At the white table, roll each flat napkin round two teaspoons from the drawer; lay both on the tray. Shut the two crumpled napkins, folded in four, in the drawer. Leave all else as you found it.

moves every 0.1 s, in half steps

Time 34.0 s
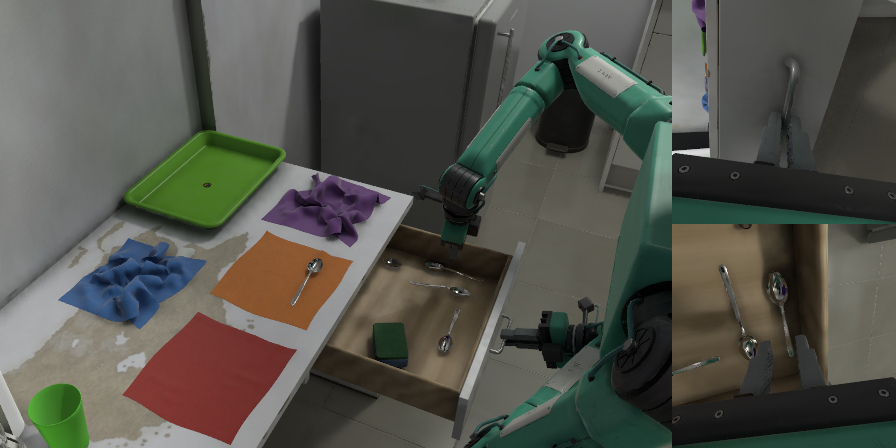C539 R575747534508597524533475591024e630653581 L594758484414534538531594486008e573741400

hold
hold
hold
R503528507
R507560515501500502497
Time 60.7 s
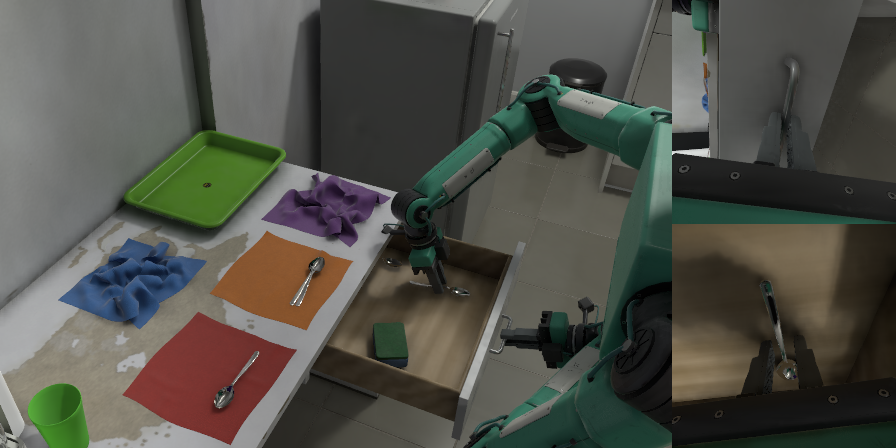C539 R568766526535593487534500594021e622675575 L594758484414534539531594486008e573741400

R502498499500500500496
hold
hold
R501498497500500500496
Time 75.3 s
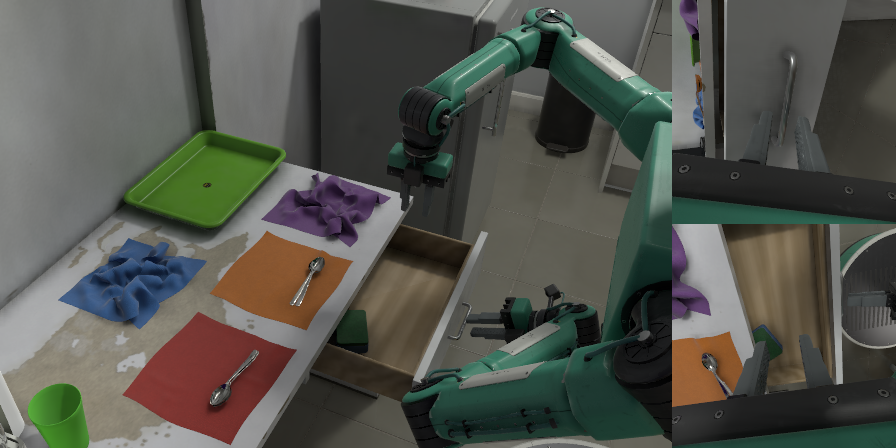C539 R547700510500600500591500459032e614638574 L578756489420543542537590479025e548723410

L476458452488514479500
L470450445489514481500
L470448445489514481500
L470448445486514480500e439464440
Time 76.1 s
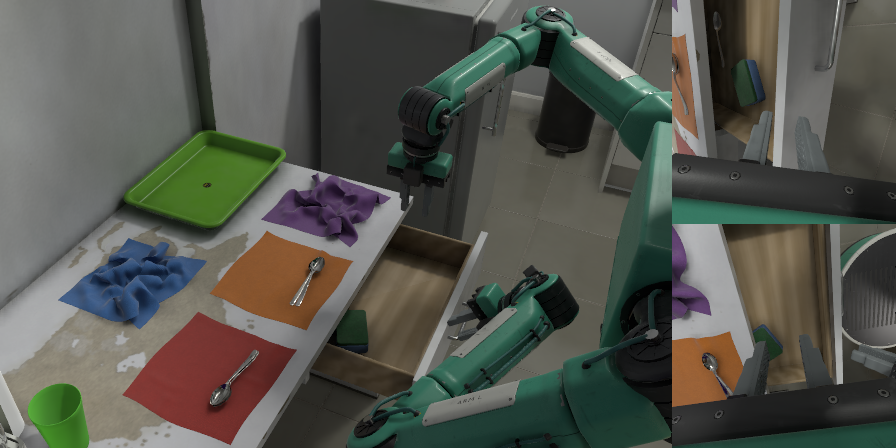C539 R547700510500600500591500459032e614637574 L565736469445575538562567459025e528713387

L446456465482486471500e477482460
L443454467482484471500e464462466
L443452467482484471500e451436470
L445452466482486471500e445420471
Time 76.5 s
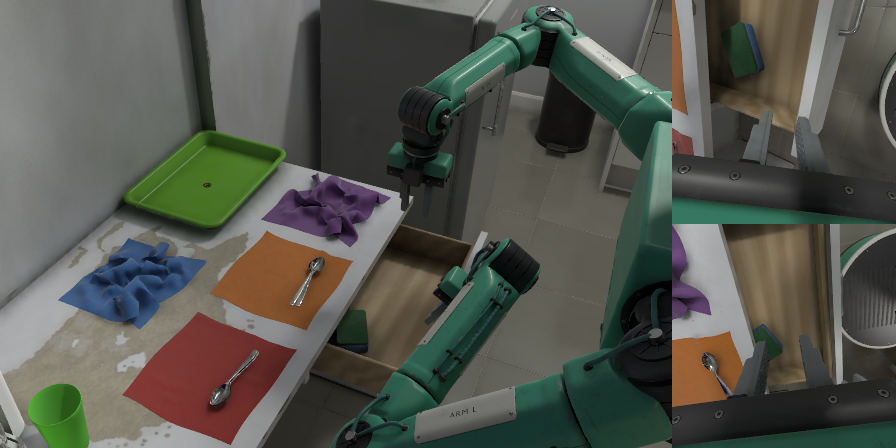C539 R547700510500600500591500459032e614637574 L553727462460589522579546459025e520705379

L449452466482488471500e445412466
L454452466486494474500e449408457
L458452466489498476504e455402450
L457450465490500478500e462400447
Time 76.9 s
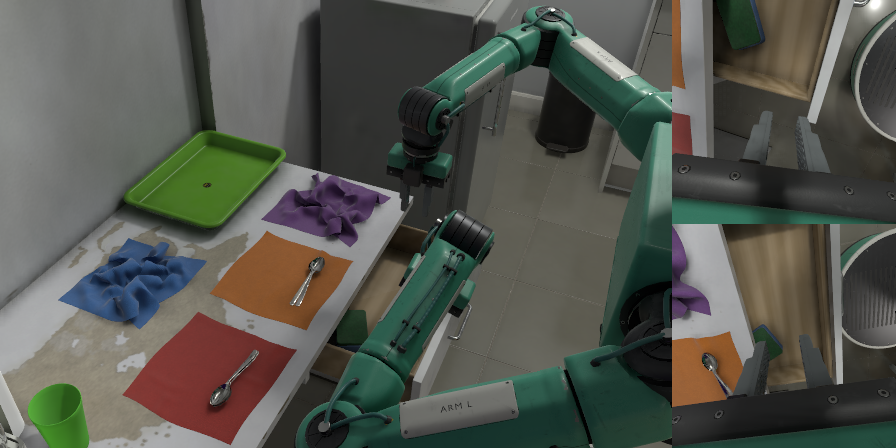C539 R547700510500600500591500459032e614637574 L544719456475596512587527460025e510686371

L460450466490500478500e471404447
L460452466490500478500e480414447
L460450466490500478504e490436454
L463450467490500478500e495460456
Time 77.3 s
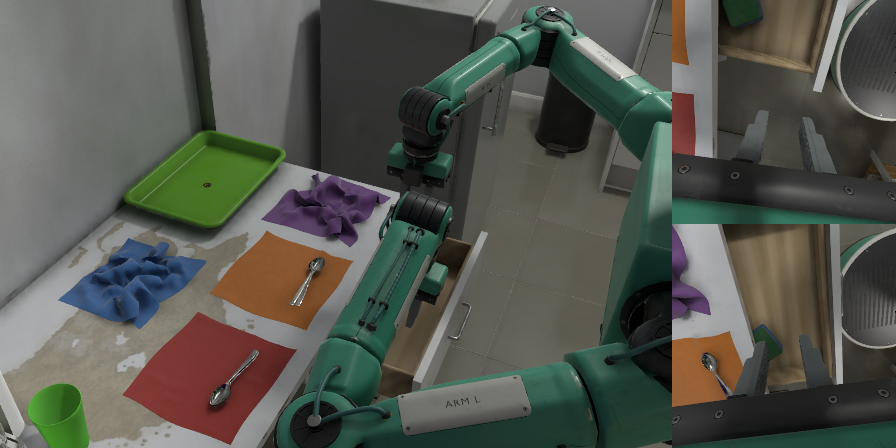C539 R547700510500600500591500459032e614637574 L535709449491599505590510458033e506668360

L472462473492500484500e498466472
L487480486
L498494496499500498500
hold
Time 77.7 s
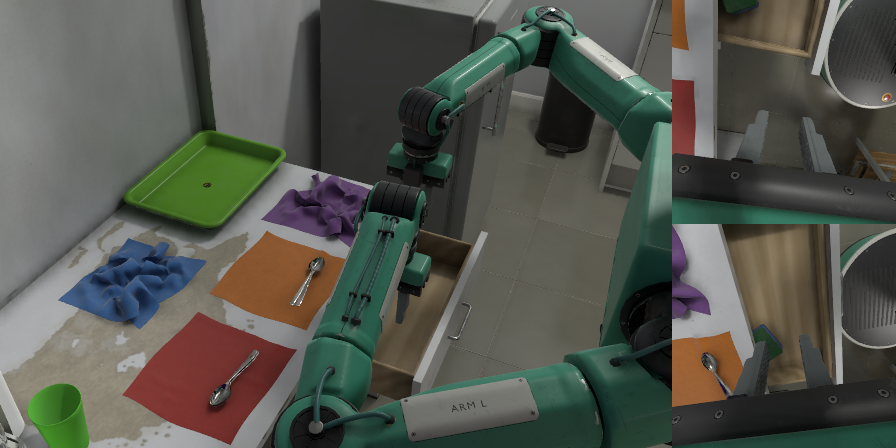C539 R547700510500600500591500459032e614637574 L530702444500600501591500458033e505663355

hold
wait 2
B506501500
B515503500
B527505500
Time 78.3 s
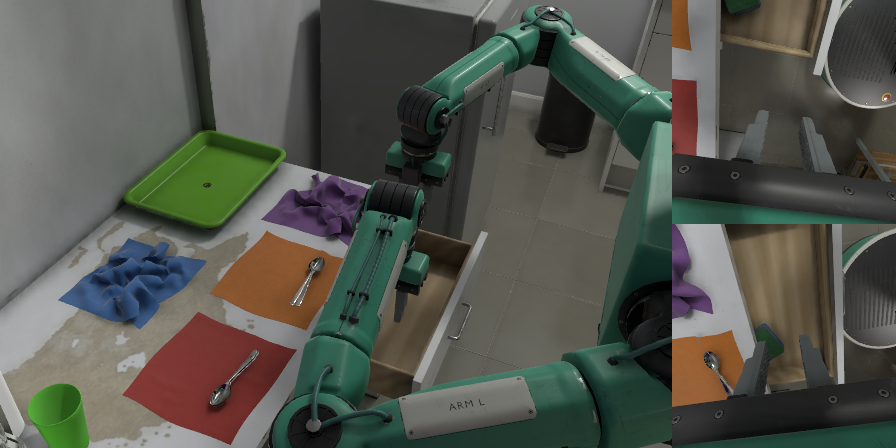C539 R545699511500600500591500459032e611637575 L528702445500600501591500458033e503664356

B537507500
B545509500
B551510500
B555510500
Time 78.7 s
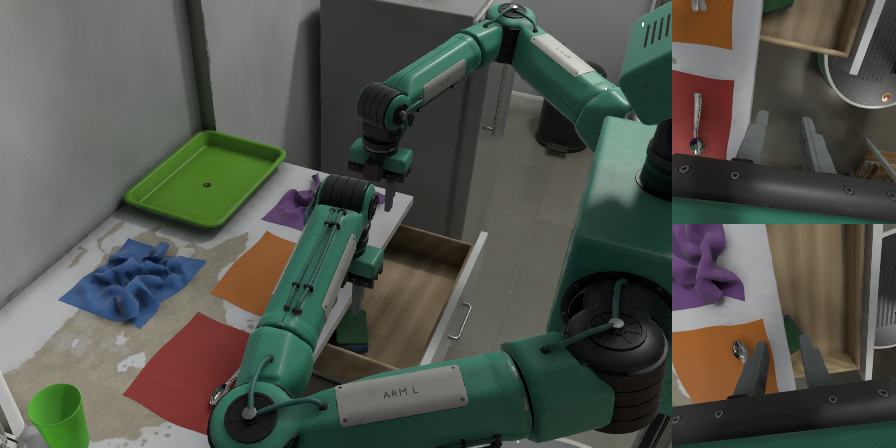C539 R526700515500600500591500459032e593637579 L510702449500600501591500458033e485664360

B555510500
B554511500
B550510500
B544508500
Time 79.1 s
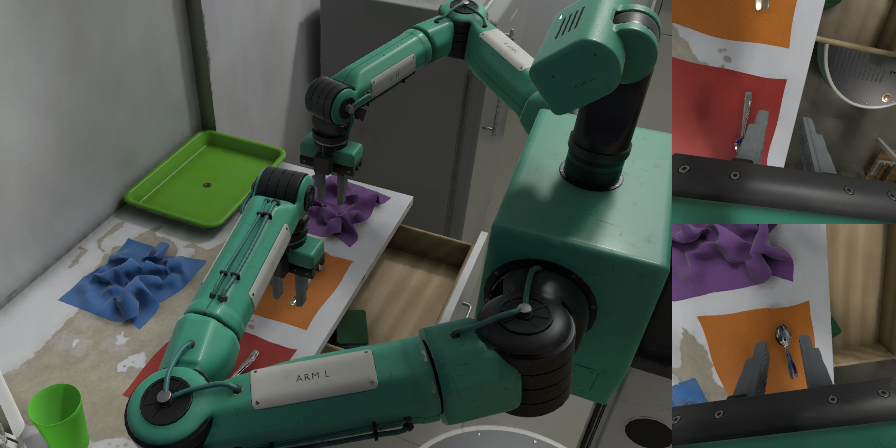C539 R506700520500600500591500459032e571637584 L490703454501600501591500458033e462664365

B536507500
B526505499
B515503499
hold
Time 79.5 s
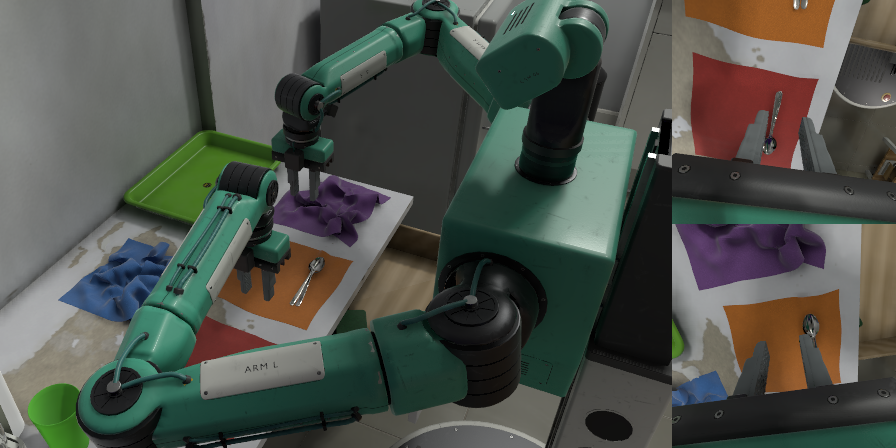C539 R492700523500600500591500459032e560637587 L476703457501600501591500458033e451663368

hold
hold
hold
hold
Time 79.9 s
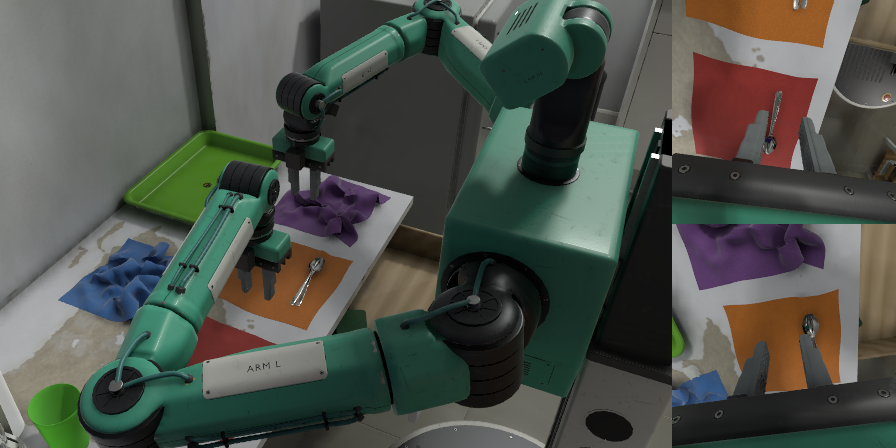C539 R493700523500600500591500459032e560637587 L476702457500600501591500458033e451663368

hold
hold
E500502
E500515
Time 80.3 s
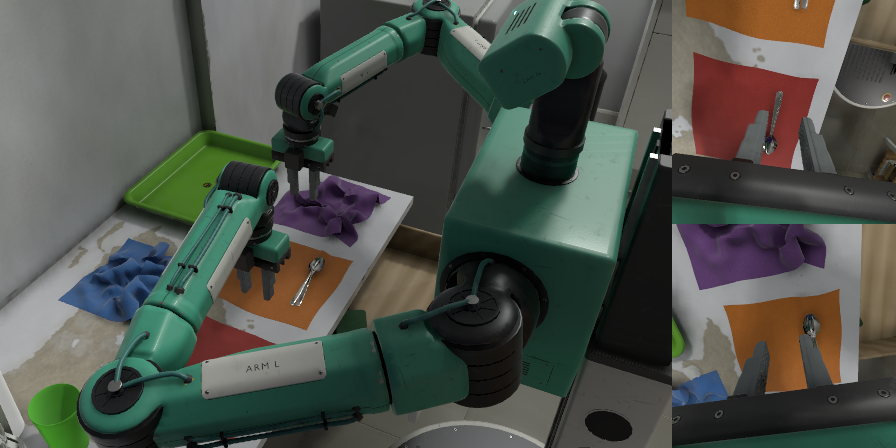C539 R492700523500600500591500459032e560637587 L476702457500600501591500458033e451664368

E500539
E500559
E500563
E500546
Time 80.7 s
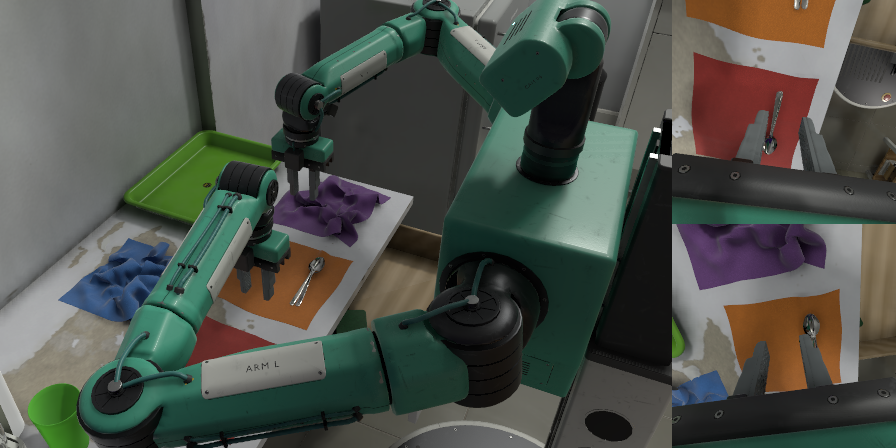C539 R492700523500600500591500459032e560637587 L476702457500600501591500458033e451664368

hold
hold
hold
hold
hold
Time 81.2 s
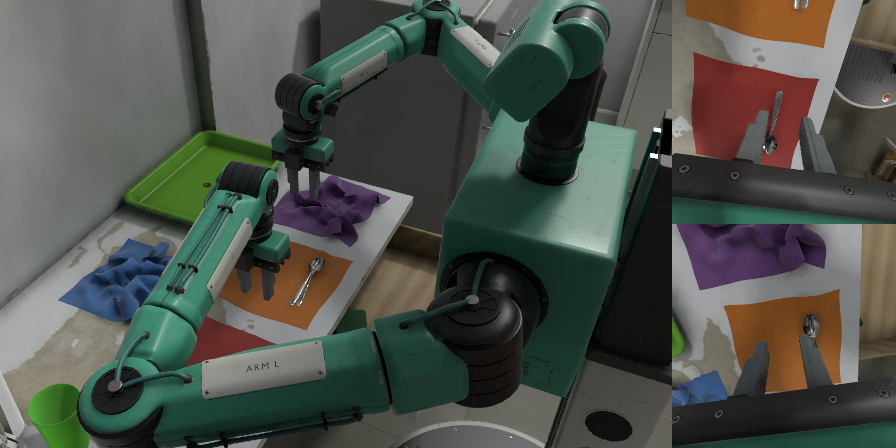C539 R492700523500600500591500459032e560637587 L476702457500600501591500458033e451664368

hold
R525532486 L522530519
R547566474 L541560536500500500497
R556582469 L549574543
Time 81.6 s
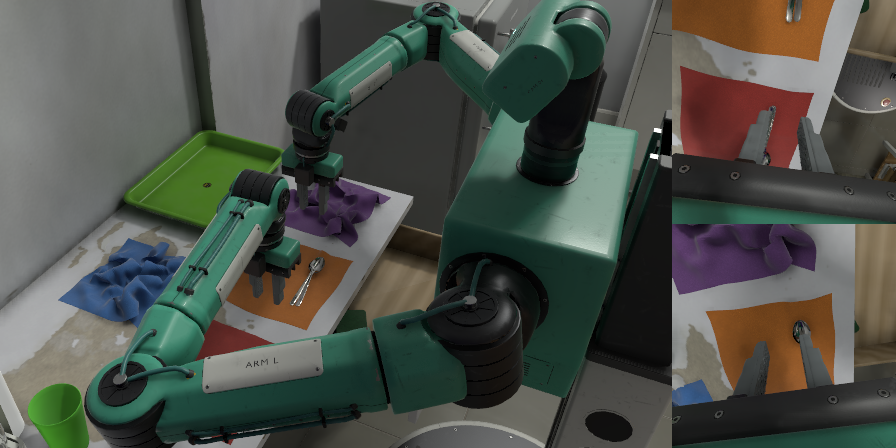C539 R498709520500600500591500459032e561640588 L481710462500600500591500458030e451667373

R553574471500500500497 L546568543
R549568473 L543564535
R542560476e502526504 L538556531501498502500
R537554481 L531550525
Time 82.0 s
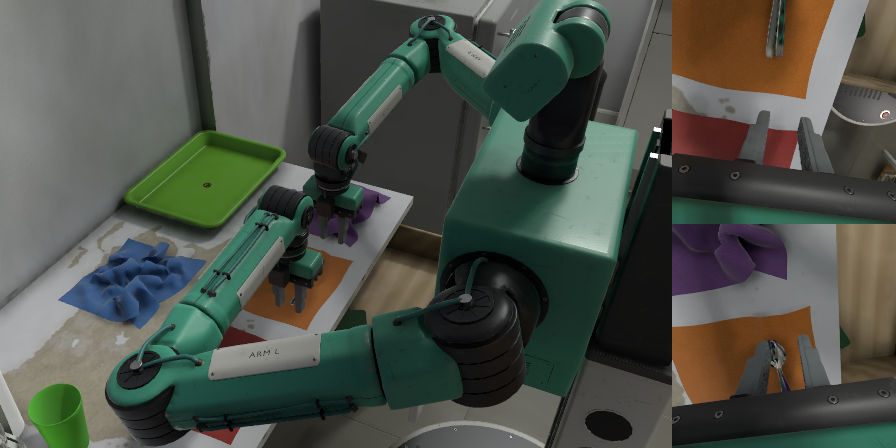C539 R507722515500600500591500459029e561647588 L489722469500600500591500458030e452676383

R530548484 L525544521500500500497
R521540488 L517538514500500500500
R513534490498500501497 L513532509
R506526495 L505526502
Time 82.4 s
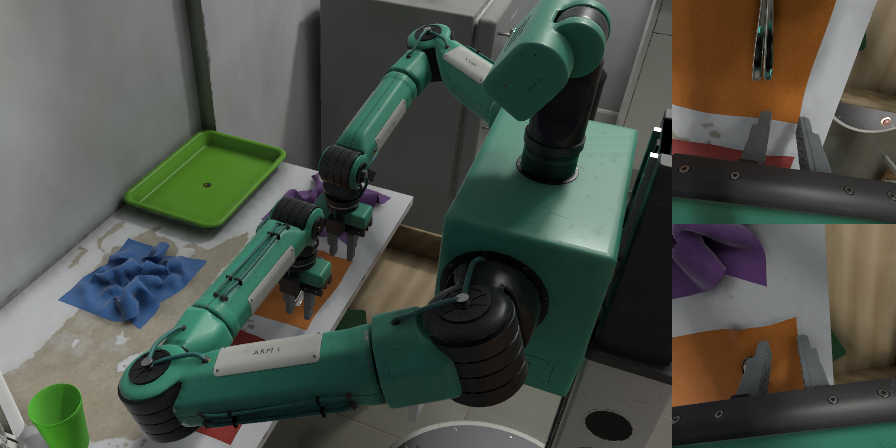C539 R512732513500600500591500459026e561652588 L493732473500600500591500459027e454681388

R504522498 L504522498
R502520499 L501518497
R501518497 L499516498
R501510497 L500512500
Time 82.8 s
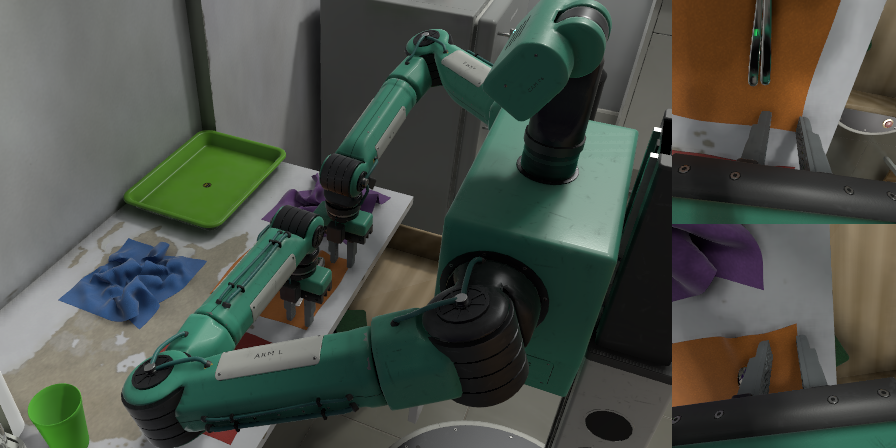C539 R512736513500600499591500459026e561655588 L493736473500600500591500459027e455683388

R501506497 L502506499
hold
L501500497
hold
hold
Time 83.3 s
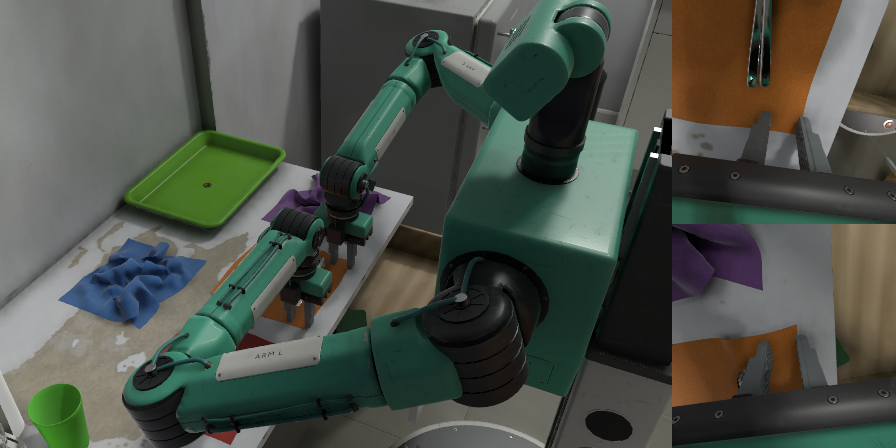C539 R512737513500600499591500459026e561656588 L493737473500600500591500459027e455684388

R500500500 L501502497
R502504499 L502504499
hold
hold
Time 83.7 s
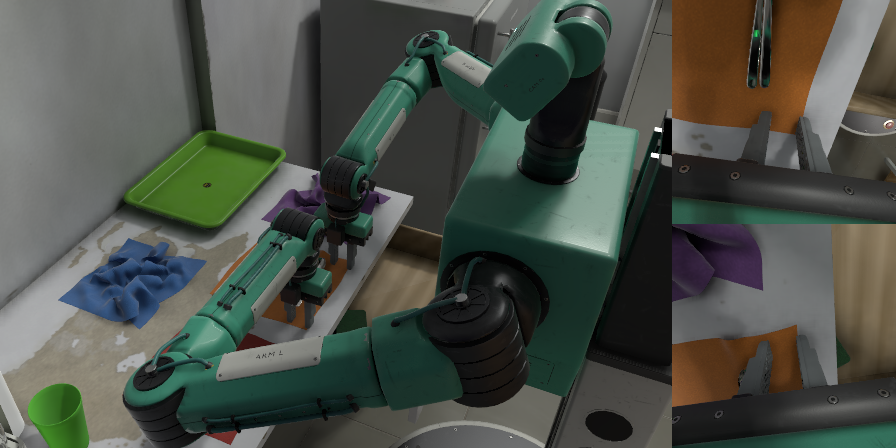C539 R512737513500600500591500459026e561656588 L493737473500600500591500459027e455684388

hold
R500502500500500500497 L499502498500500500496
R500502500500500500496
R498502501500500500496 L497502499500500500496
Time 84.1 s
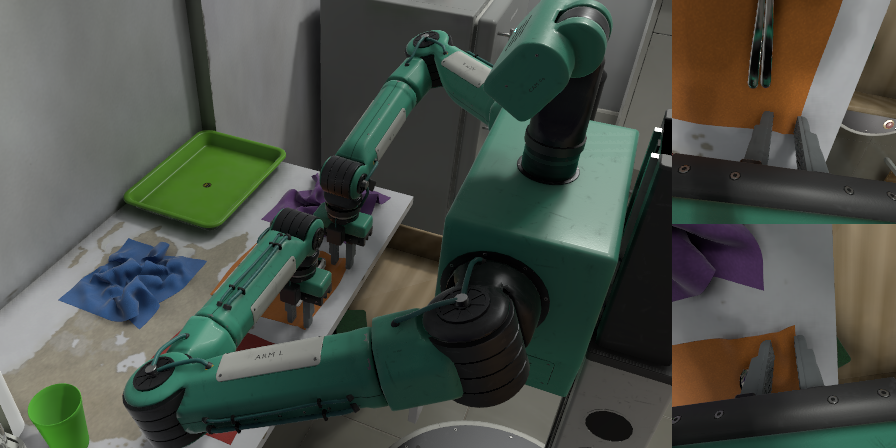C539 R512737513499600500591500459022e561656588 L493737473500600500591500459023e455684388

R496502502502500499496 L496502502500500500496
R496502502502500499496 L496502502500500500496
R496502500500500500496 L496502500500500500496
R496502500500500500496 L496502500500500500496
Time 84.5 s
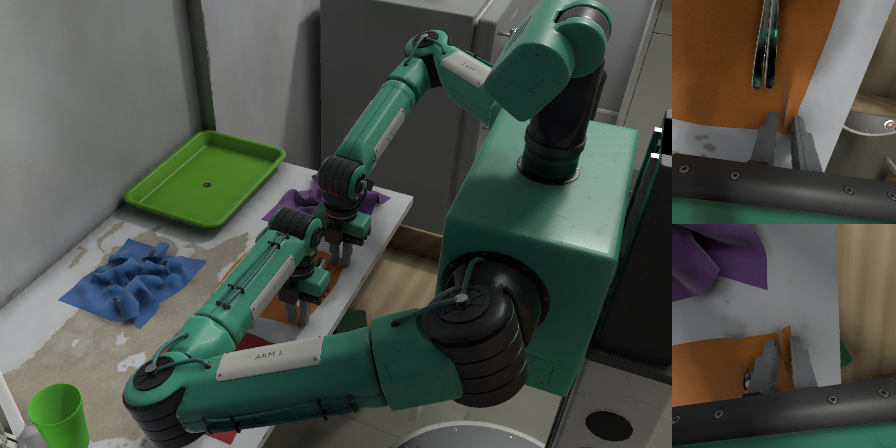C539 R511737513500600500591500459014e560656588 L492737474500600500591500459015e455684388

R495502503500500500496 L494502501500500500496
R496502502500500500497 L496502500500500500496
R498502501500500500497 L497502499500500500497
L498502501
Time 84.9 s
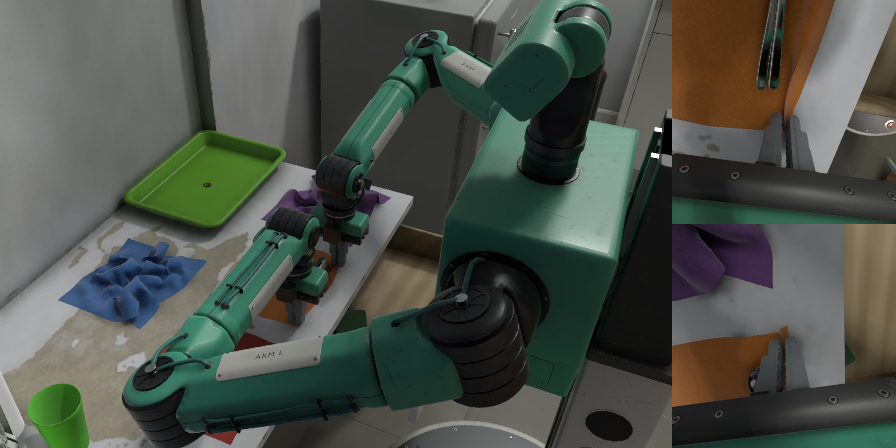C539 R510737514500600500591500459005e560656588 L491737474500600500591500458006e455684388

R500502500500500500497 L498502501500500500497
hold
L499502498
hold
hold
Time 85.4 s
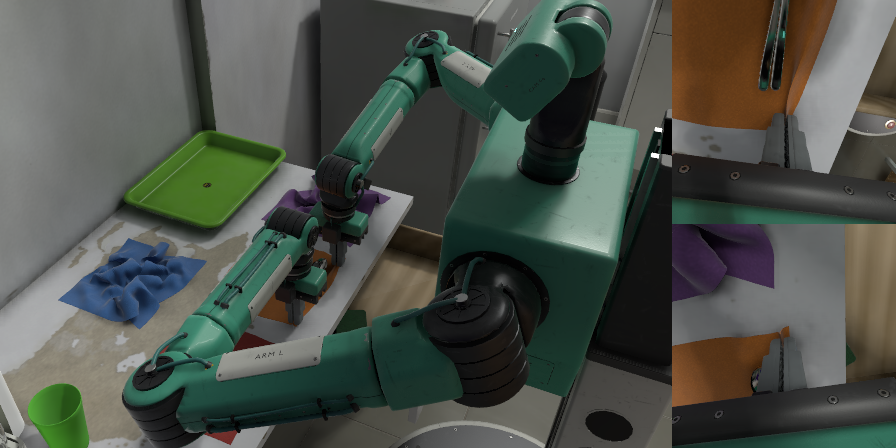C539 R510737514500600500591500459002e560656588 L490737474500600500591500458002e455684388

R499496498500500500505 L499496498500500500505
R497492499 L499492498
R498488501 L498488501
R500486500 L500484500
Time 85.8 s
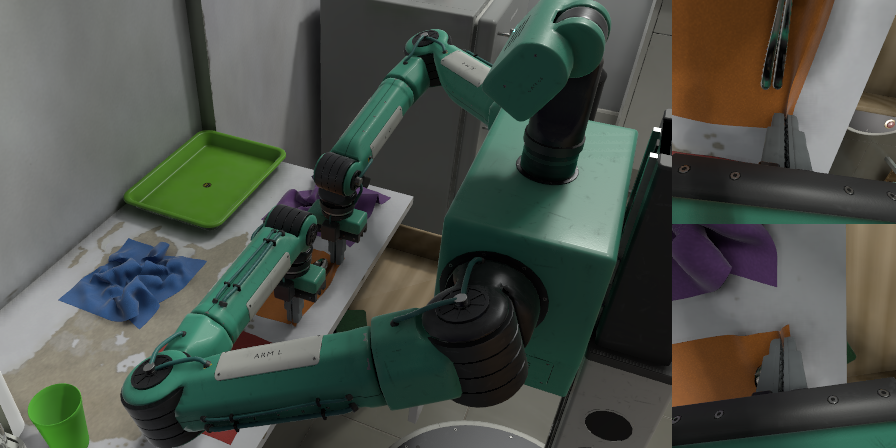C539 R509735514500600500591500459002e560655588 L490735474500600500591500458002e455683388

R500484500 L500484500
R499486498 L499486498
R499490498
Re495490498 L500496500
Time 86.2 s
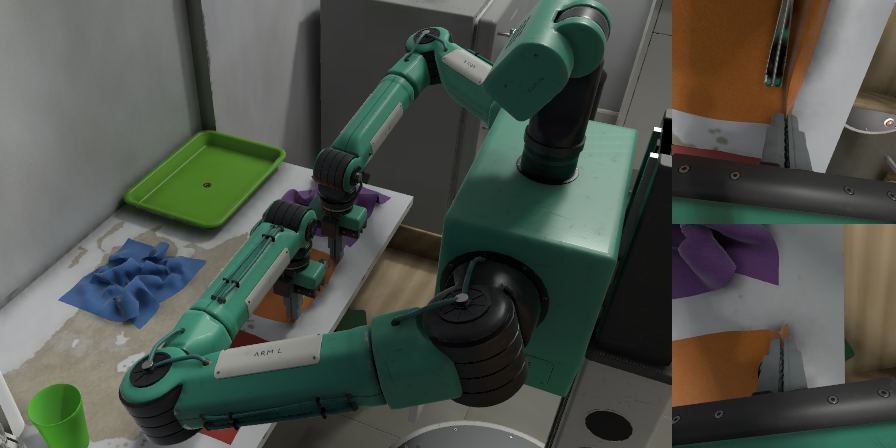C539 R509733514500600500591500459002e561654588 L490733474500600500591500458002e454682388

hold
hold
R500492500498500496500 L499492498499500498500
R497484499497500495500 L497484499497500495500
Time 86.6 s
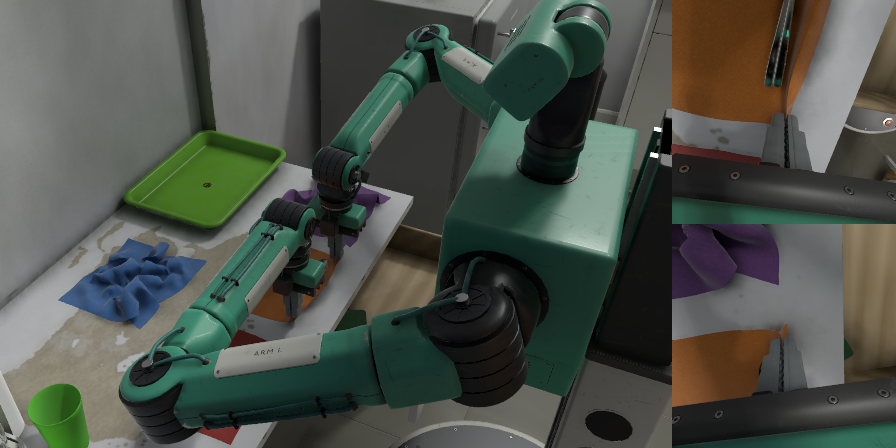C539 R509733514501600499591499459002e560653588 L490733474501600500591499458002e454682388

R496480500497500493500 L496480500497500493500
R494482501497500493500 L496484502497500493500
R493486503497500493500 L495486503497500493500
R495490503497500493500 L493488503497500493500
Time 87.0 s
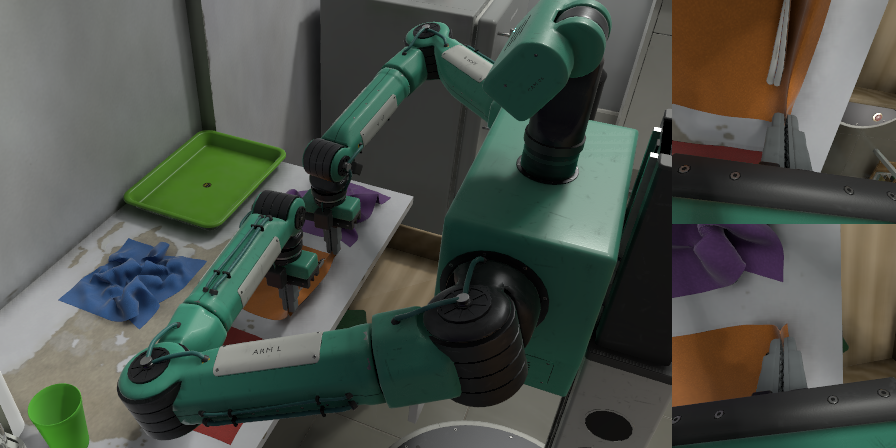C539 R507729515506600496591493459002e560651588 L488729475507600497591493459002e454680389

R495492503497500488500 L492490502496500491500
R492492502496500486500 L492492502494500487500
R490494502494500487500 L490494502493500485500
R491494504494500487500 L491496504493500485500
